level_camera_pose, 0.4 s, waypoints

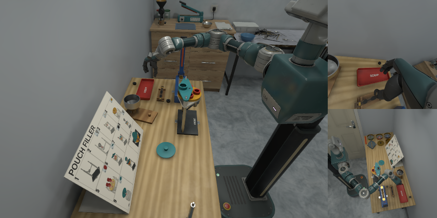R -78 533 958, -3 100 4, -74 -5 67, 55, tips 15 12 124, 24 81 126, 7 82 126, -10 40 66, -22 39 60. Base. Camera 734, 0 65 76, 100 0 0
R481633490497600504426495567055t500500500i500500500m500500500r500500500l500500500 B500500500

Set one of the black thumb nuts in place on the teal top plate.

R481633490497600504426495568055r500500499 B544446501
